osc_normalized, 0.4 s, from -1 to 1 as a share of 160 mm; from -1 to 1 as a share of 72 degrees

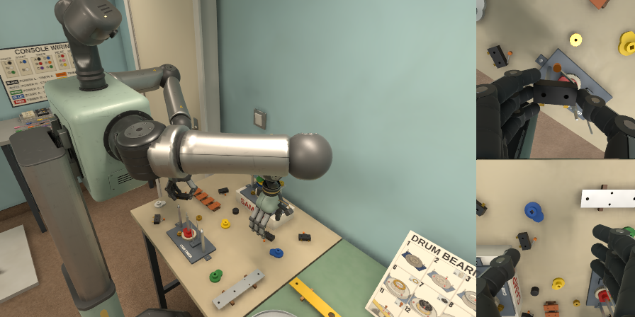R 439 -285 189, 0 1 -100, -100 -6 0, 83, tips 0 -51 145, 23 50 147, 0 50 147, -23 50 147. L 301 68 172, 1 1 -100, 58 -81 0, 45, tips 0 31 145, 23 -25 146, 0 -31 147, -23 -26 146. Base. Camera -138 -809 939, 54 65 -53, 77 -64 0

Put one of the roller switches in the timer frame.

[0.002, -0.007, -0.002, 0.002, 0.002, -0.002, -0.33, 0.000, 0.000, 0.000, 0.000, 0.000, 0.000, 0.000, 0.000, 0.000, 0.000, 0.000, 0.000, -0.046, -0.216, 0.039, -0.004, -0.001, 0.223, 0.52, 0.000, 0.000, 0.000, 0.000, 0.000, 0.000, 0.000, 0.000, 0.000, 0.000, 0.000, 0.000, 0.000, 0.000, 0.000]
